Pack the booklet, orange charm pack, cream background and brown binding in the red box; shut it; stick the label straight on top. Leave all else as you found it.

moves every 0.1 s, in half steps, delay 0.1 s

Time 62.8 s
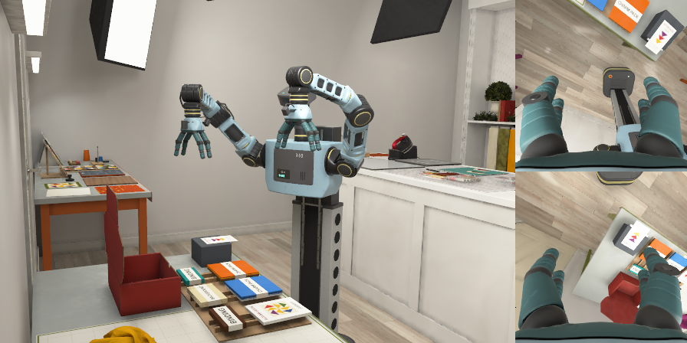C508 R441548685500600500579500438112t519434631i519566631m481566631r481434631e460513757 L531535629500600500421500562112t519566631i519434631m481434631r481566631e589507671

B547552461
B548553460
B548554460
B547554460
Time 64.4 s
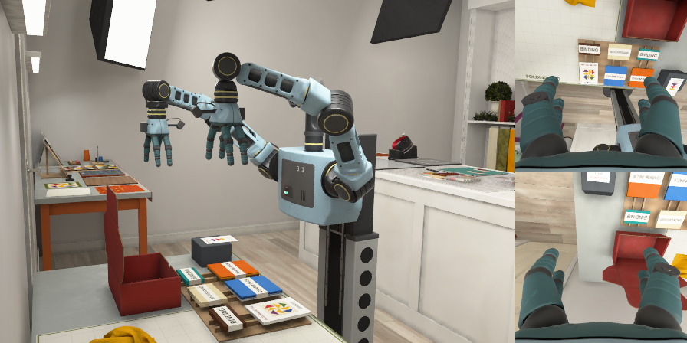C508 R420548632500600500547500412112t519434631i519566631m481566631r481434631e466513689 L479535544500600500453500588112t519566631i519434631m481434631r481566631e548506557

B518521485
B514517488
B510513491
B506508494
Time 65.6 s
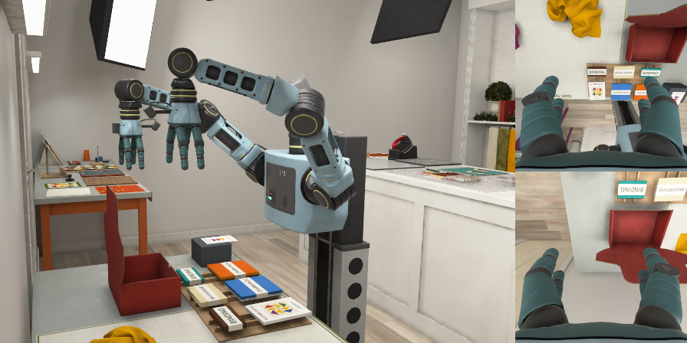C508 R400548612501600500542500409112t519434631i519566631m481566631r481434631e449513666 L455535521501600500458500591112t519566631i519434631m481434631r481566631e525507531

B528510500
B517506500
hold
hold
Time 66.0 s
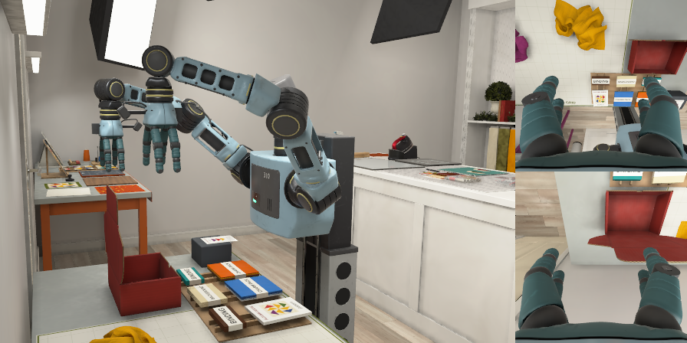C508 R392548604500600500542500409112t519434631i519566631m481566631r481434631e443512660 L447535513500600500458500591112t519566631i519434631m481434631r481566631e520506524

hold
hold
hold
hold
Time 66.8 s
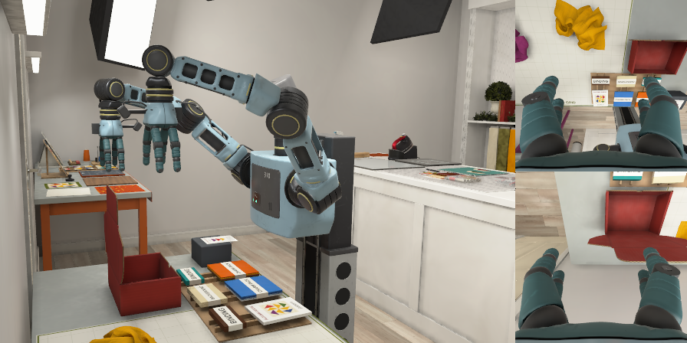C508 R393548605500600500543500409112t519434631i519566631m481566631r481434631e443513660 L448535514500600500458500591112t519566631i519434631m481434631r481566631e519506525

hold
R500502500e496492501 Le499492496
Re494484504 Le502484492
R503500503e493478508 L503500503e505478491
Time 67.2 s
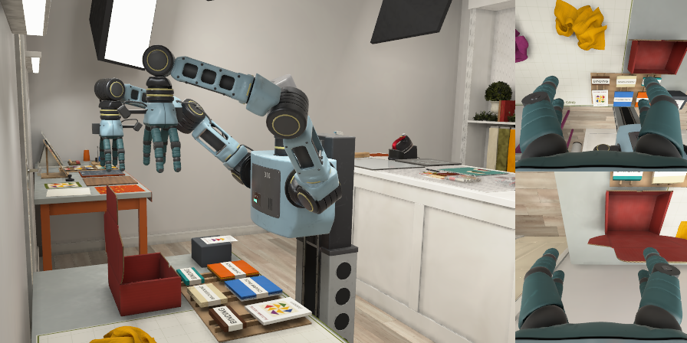C508 R393548605500600500542500409112t519434631i519566631m481566631r481434631e442511661 L448535514500600500458500591112t519566631i519434631m481434631r481566631e520505524

Re493478508 Le506476489
Re492474510 Le506474489
Re491470510 Le506470487
Re491466510 Le507466485
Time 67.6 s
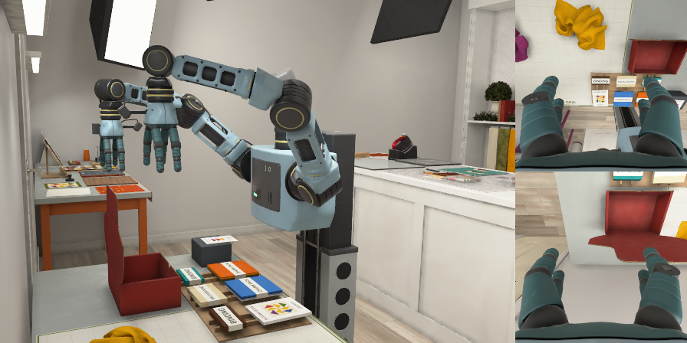C508 R393548605500600500542500409112t519434631i519566631m481566631r481434631e441506663 L448535514500600500458500591112t519566631i519434631m481434631r481566631e522500522

Re491464510 Le507464485
Re491464510 L504500501e505462485
Re489464509 Le504462487
Re489464507 Le502462486
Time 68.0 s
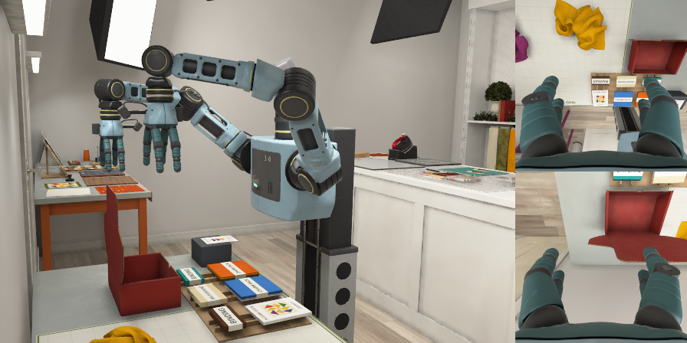C508 R393548605500600500542500409112t519434631i519566631m481566631r481434631e440500665 L448535514500600500458500591112t519566631i519434631m481434631r481566631e523493519

Re490464505 Le502462486
Re490464505 Le500462487
Re489464503 Le500462487
Re489464503 Le498462487
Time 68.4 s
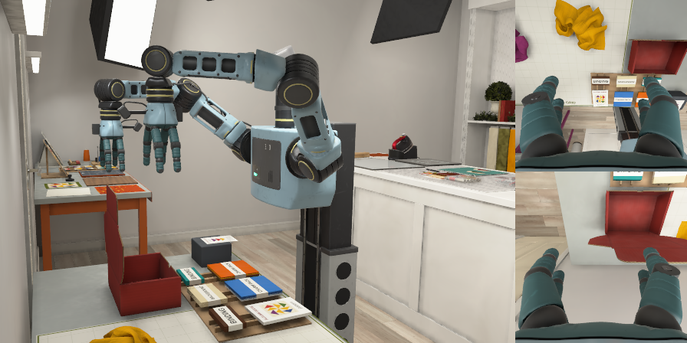C508 R393548605500600500542500409112t519434631i519566631m481566631r481434631e439493667 L448535514500600500458500591112t519566631i519434631m481434631r481566631e524486517

Re489464503 Le497462489
Re489466501 Le497462489
Re490466499 L501498503e495462490
Re490466499 Le495462490
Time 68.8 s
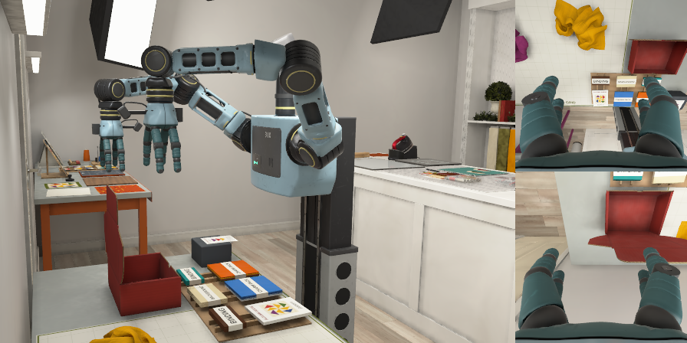C508 R393548605500600500542500409112t519434631i519566631m481566631r481434631e437486668 L448535514500600500458500591112t519566631i519434631m481434631r481566631e525479515

Re490466497 Le494464492
Re490472497 L504498501e494470492
Re493478496 Le494476494
R502496501e493484496 Le495482496
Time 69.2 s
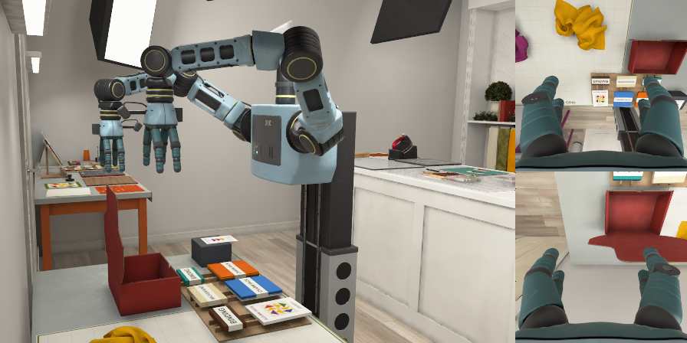C508 R393548605500600500543500409112t519434631i519566631m481566631r481434631e436480668 L448535514501600500458500591112t519566631i519434631m481434631r481566631e525473513

Re495490496 L501496503
hold
hold
hold
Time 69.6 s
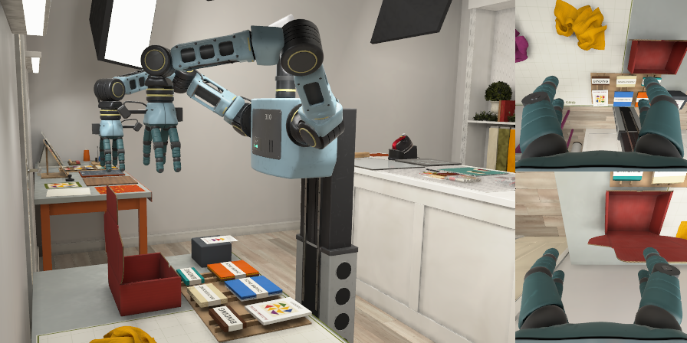C508 R393548605500600500542500409112t519434631i519566631m481566631r481434631e435479668 L448535514500600500458500591112t519566631i519434631m481434631r481566631e524471513

hold
Lt500504498i500496498m500496498r500504498
R503498503 Lt500513493i500487493m500487493r500513493
Lt500522487i500478487m500478487r500522487
Lt500524484i500476484m500476484r500524484
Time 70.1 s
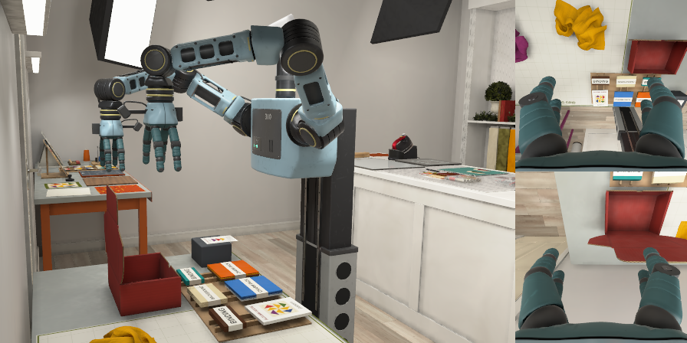C508 R393548605500600500542500409112t519434631i519566631m481566631r481434631e435479668 L448535514500600500458500591112t519578625i519424626m481424626r481576626e524471513

Li500482487m500482487r500518487
hold
Li500495496m500495496r500505496
Lt500501499
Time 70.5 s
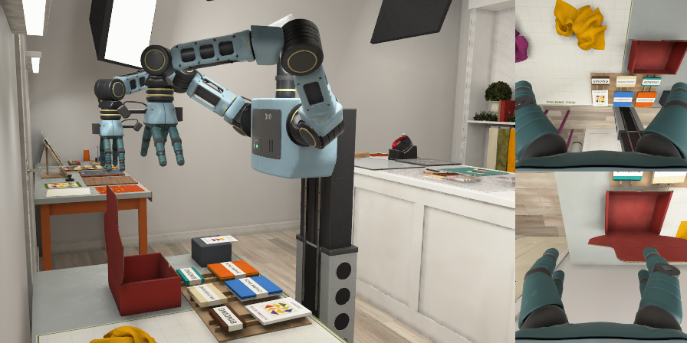C508 R393548605500600500542500409112t519434631i519566631m481566631r481434631e435479668 L448535514500600500458500591112t519594613i519406613m481406613r481594613e524471513

hold
Rt500496498i500504498m500504498r500496498
Rt500486493i500514493m500514493r500486493
Rt500478487i500523487m500523487r500477487
Rt500476484i500525484m500525484r500475484
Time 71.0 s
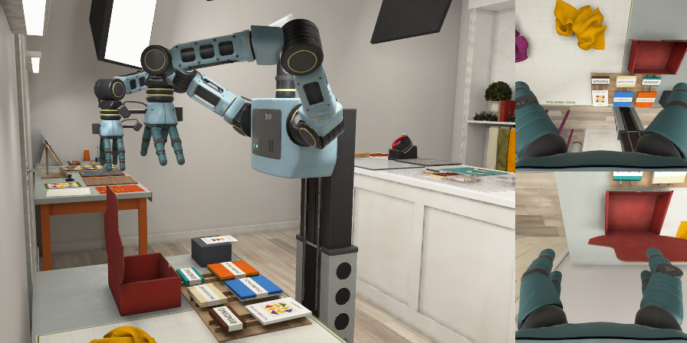C508 R393548605500600500542500409112t519422625i519576626m481576626r481423626e435479668 L448535514500600500458500591112t519594613i519405613m481405613r481595613e524471513

Ri500518486m500518486r500482486
hold
Rt500497497i500504496m500504496r500496496
hold
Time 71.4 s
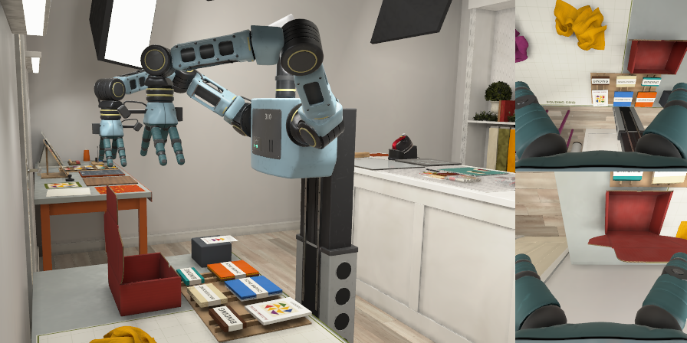C508 R393548605500600500542500409112t519406613i519594613m481594613r481406613e435479668 L448535514500600500458500591112t519594613i519405613m481405613r481595613e524471513

R504498501t500505503i500495503m500495503r500505503 L504500501502500501500t500495504i500505504m500506504r500494504
R515498505501498498500t500513508i500487508m500487508r500513508 L505510504513494500500t500487509i500514509m500514509r500486509e497518482
R533496509503496497500t500513509e495506515 L508524507528488499500i500513508e501542465
R556498514507492498500t500502501i500498502m500498502r500502502e492510531 L512544508549480499500t500488507i500511506m500512507r500489507e509580440
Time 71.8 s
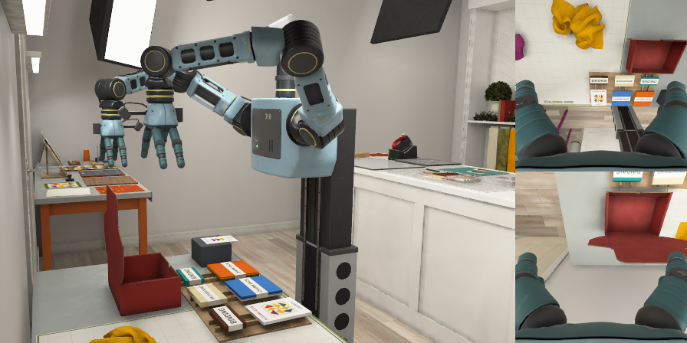C508 R395548606501600501543500410112t519417620i519585619m481585619r481415619e435478669 L448537515500600507455494589112t519584620i519415620m481415620r481584620e525474510

R579504517509488497500t500511506i500484509m500484509r500516509e491516539 L518564508567472501500t500490506i500511506m500511507r500489507e524614426
R592512520511486499500t500502501i500495503m500495503r500505503e495514540 L527582509581462503500t500490506i500511507m500511507r500489507e545640422
R600524522512486502500t500514507i500477510m500477510r500523510e500504532 L534594507587452505500t500495504i500510507m500505504r500493505e561638436
R600542522511488506500t500499500i500500499m500500499r500500499e504498520 L537604508586444507500t500495503i500504503m500505503r500494504
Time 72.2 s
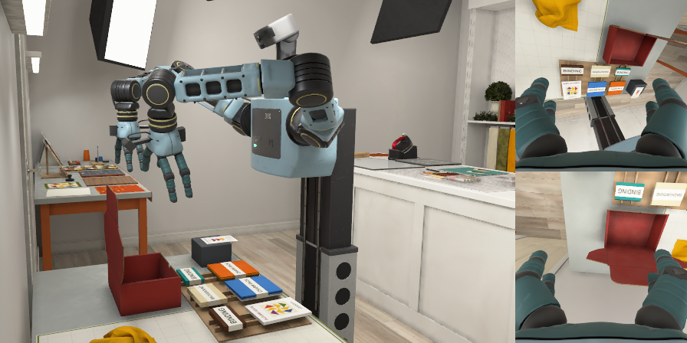C508 R410550609500600507550506414112t519423624i519575625m481575625r481425625e435480676 L451550518493586550438457566112t519573627i519427627m481427627r481573627e532496497

R594558520508490509500t500498499i500504498m500504498r500496498e504494508 L540608513582436508500t500498501m500502501r500498501
R585572515503492509500e499502497 L537610521574426505500t500493503i500508503m500510504r500490504
R576580512501496509500e487520494 L536608525566418503500t500498501i500502501m500503501r500498500
R571586509498498506500e481530487 L533602528556412495500t500496502i500508503m500507503r500491503
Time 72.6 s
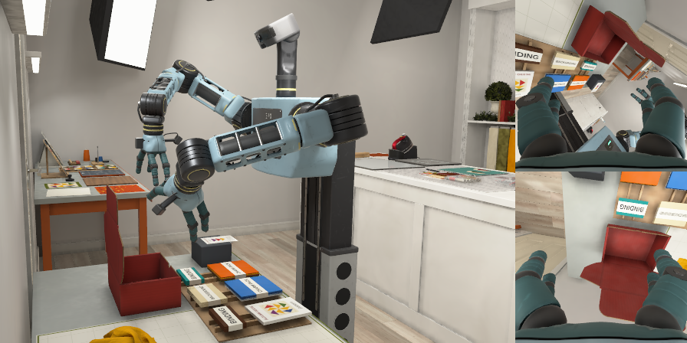C508 R425562611494599510554512417112t519421623i519578624m481578624r481422624e435480677 L457569521463555575424436510112t519568629i519432629m481432630r481567630e549512494

R568588505496498505500 L530596529548410488500t500501500i500499500m500498500r500502499
R568588503495498503500 L526586530542410480500
R568588503494500500500 L527578528537412472500i500497499m500497499
R568586503492502498500e476548475 L529572526533414463500
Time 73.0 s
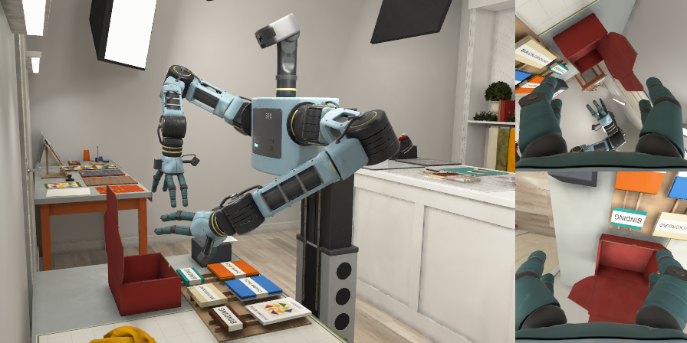C508 R437578611491599508554512417112t519421623i519579624m481579624r481421624e431485673 L461584525430542558429449451112t519569629i519432630m481431630r481568629e563519497

R570584506491502495500e478554476 L532570525531418456500
R573580507492502493500e480554472 L537570527531422449500r500501500
R577578510494502492500 L546572528531424445500
R580576512495504490500 L558574529531426439500
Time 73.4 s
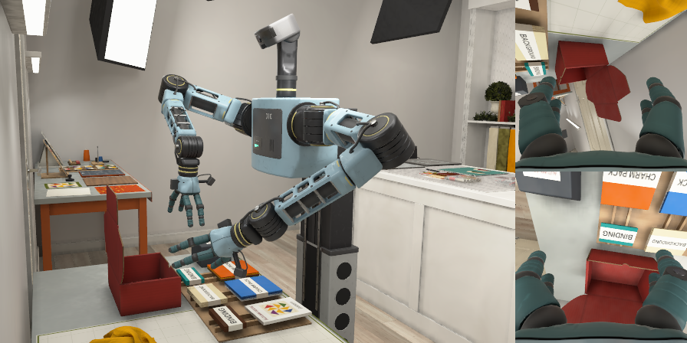C508 R450593612494600504553507415112t519421623i519579624m481579624r481421624e428494667 L467597528423556530453481414112t519569629i519431629m481431629r481569629e569520499

R582574514497504491500 L569576533528426433500
R585570517497506491500 L582574538526430428500
R586566520497506491500 L594570541523432423500e469510492
R587564522498508493500 L604562543520434420500e463518492
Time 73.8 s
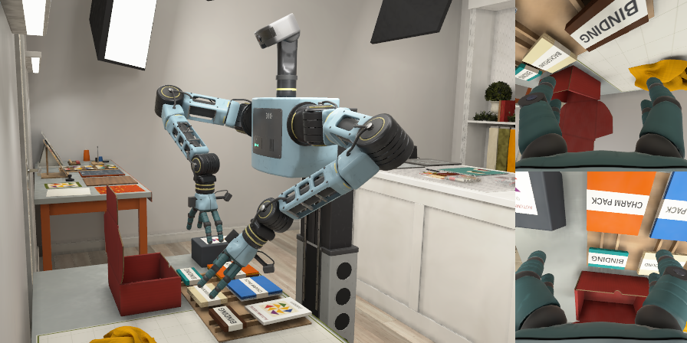C508 R465606614500600503550502414112t519421623i519579624m481579624r481421624e426504659 L481611533443581511494509401112t519569629i519431629m481430629r481570629e566521498

R587562522497508495500 L612554545514436418500
R580554518496510499500 L607538539506444424500
R569544514496510501500 L597524532501452433500
R551530511497508503500e509544467 L573512522498466449500
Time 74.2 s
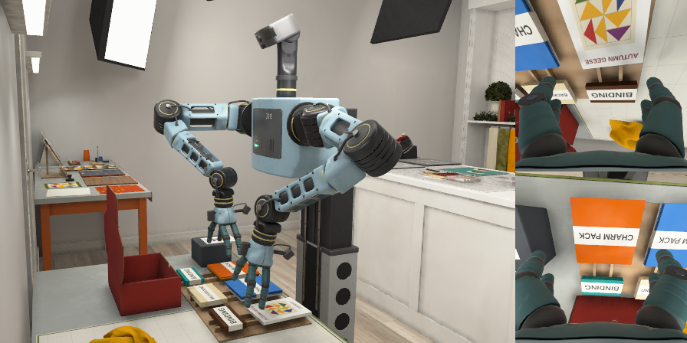C508 R479616617501600501545501411112t519421623i519579624m481579624r481421624e427517651 L501619540483599503535508407112t519569629i519431629m481430629r481570629e559524496

R534518507497506503500 L550506514497476463500
R518508504 L527502509497488478500
hold
hold
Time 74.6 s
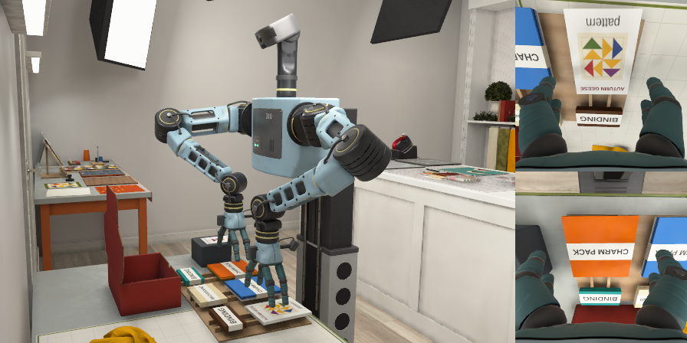C508 R483619618500600500543500410112t519421623i519579624m481579624r481421624e428521648 L508620542500600500546500411112t519569629i519431629m481430629r481570629e555526496

hold
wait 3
R501500504
R500500506 L501498504
hold
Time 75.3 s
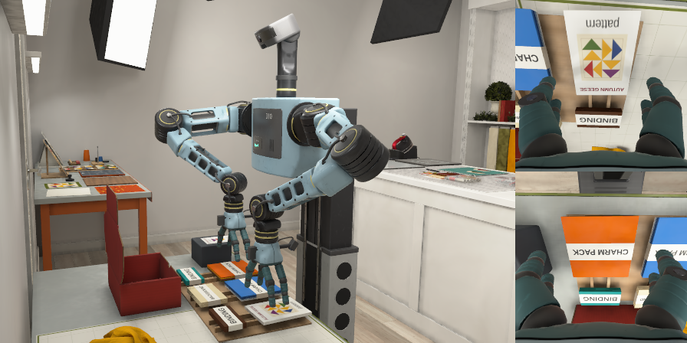C508 R483619618500600500543500410112t519421623i519579624m481579624r481421624e428521648 L508620542500600500545500411112t519569629i519431629m481430629r481570629e554526495

hold
hold
L512508508
L525518513
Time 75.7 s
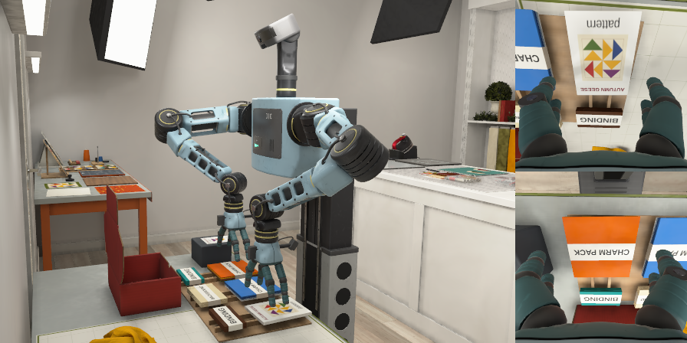C508 R483619618500600500543500410112t519421623i519579624m481579624r481421624e428521649 L508620542500600500545500411112t519569629i519431629m481430629r481570629e554526496

L538528519
L542534520
L534540518
L522542511t500499500m500501500r500499500
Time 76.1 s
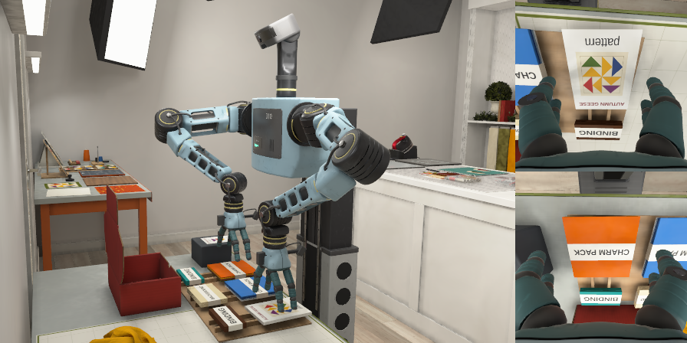C508 R483619618500600500543500410112t519421623i519579624m481579624r481421624e428521649 L515626545500600500546500411112t519569629i519431629m481430629r481570629e555529496

L510538508t500495502i500506503m500506503r500493503
L505530504t500497502i500503502m500503502r500497502
L501518503t500497501i500505502m500504502r500495502
Lt500501500i500499500m500499500r500501500
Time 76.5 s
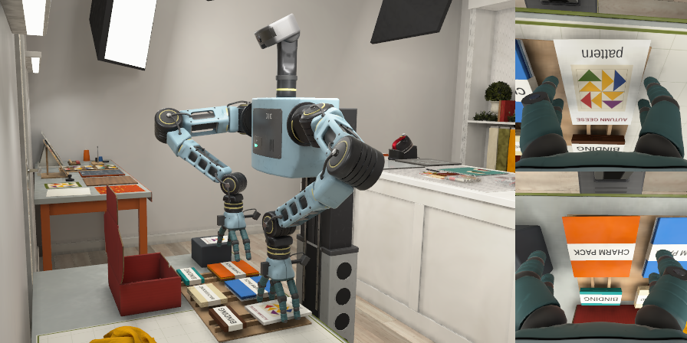C508 R483619618500600500543500410112t519421623i519579624m481579624r481421624e428521649 L516632546500600500545500411112t519566631i519434631m481434631r481566631e552532496

Lt500501500i500499500m500499500
Lt500496500i500503500m500504500r500497500
Lt500495502i500506502m500506502r500494502
Lt500496500i500504500m500504500r500496500
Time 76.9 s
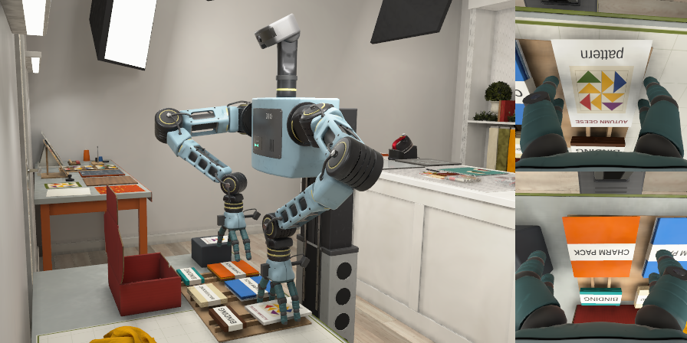C508 R483619618500600500543500410112t519421623i519579624m481579624r481421624e428521649 L516633546500600500545500411110t519563631i519437632m481437632r481563632e552532496

Lt500498501i500504501m500504501r500496501
Lt500495501i500509502m500509502r500491502
Lt500491502i500514503m500514503r500486503
Lt500492502i500513503m500513503
Lr500487503
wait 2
L501496503
L499478504
L492454504
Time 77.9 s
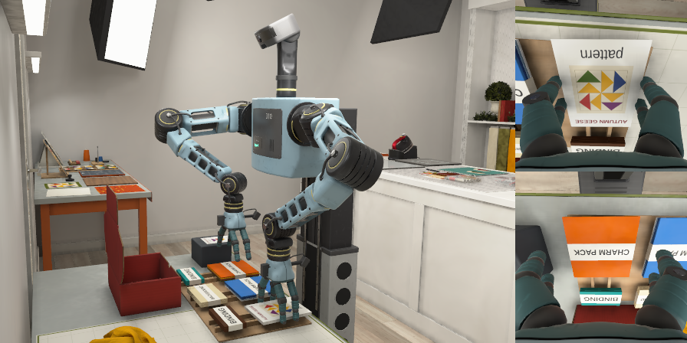C508 R483619618500600500543500410112t519421623i519579624m481579624r481421624e428521649 L516632546500600500545500411105t519560632i519440632m481440632r481560632e552531496

L467436504
L441428508
L413430509
L394434514
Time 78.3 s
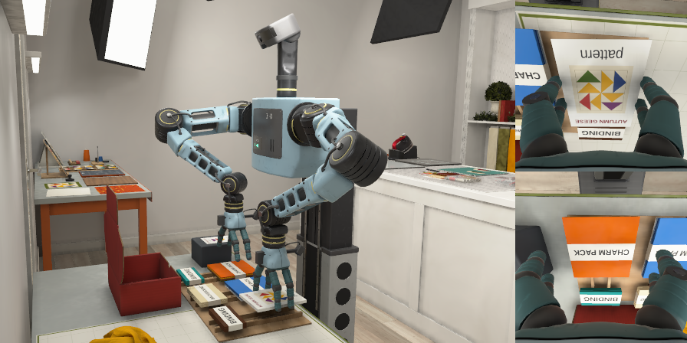C508 R483619618500600500543500410112t519421623i519579624m481579624r481421624e428521649 L509621546500600500546500411105t519560632i519440632m481440632r481560632e550529495

L384442521
L381450530
L383462544
L385474557
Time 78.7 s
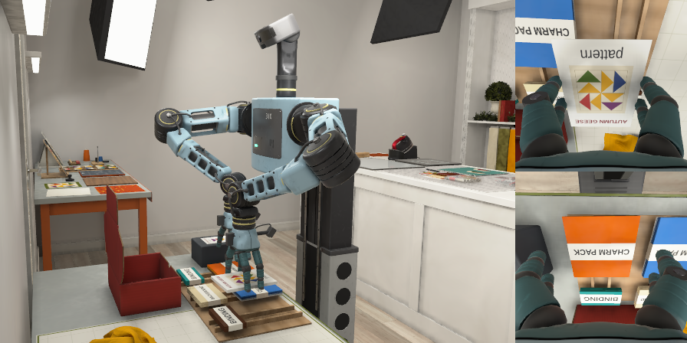C508 R483619618500600500543500410112t519421623i519579624m481579624r481421624e428521648 L488612549501600500545500411105t519560632i519440632m481440632r481560632e532530496

L387484568
L389492575
L390498578
L392500578
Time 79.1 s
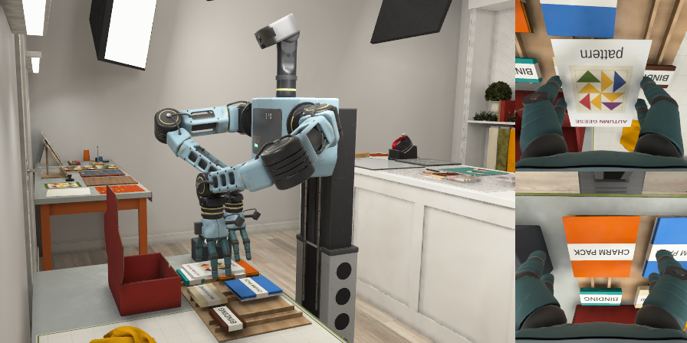C508 R483619618500600500543500410112t519421623i519579624m481579624r481421624e428521648 L468609561501600500545499411104t519560632i519440632m481440632r481560632e510534505

L392500578e403514578
L391502576e409510586
L386502566e418506589
L381502554501502504500
